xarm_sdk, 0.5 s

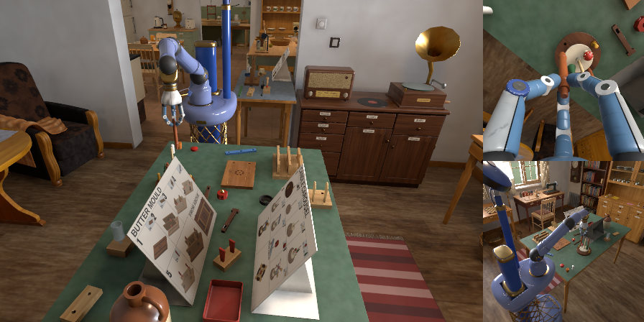R 640 12 284, 0 1 -100, 96 27 0, 11, tips 0 -13 146, 12 7 146, -12 6 146. Base. Camera 1867 427 801, -87 -8 -49, -10 100 1
arm.set_servo_cartesian([639.9, 11.5, 284.3, 179.8, -0.4, 105.8])
arm.set_gripper_position(63)
arm.move_thumb(0.0, -12.9, 145.7)
arm.move_index(11.6, 6.6, 146.3)
arm.move_middle(-11.9, 6.4, 146.3)
base.move(0.0, 0.0, 0.0)

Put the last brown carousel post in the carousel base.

arm.set_servo_cartesian([642.8, 12.3, 235.8, 179.8, -0.2, 105.8])
arm.set_gripper_position(0)
arm.move_thumb(0.0, -3.7, 140.9)
arm.move_index(-2.4, 0.6, 138.3)
arm.move_middle(1.8, -0.8, 139.0)
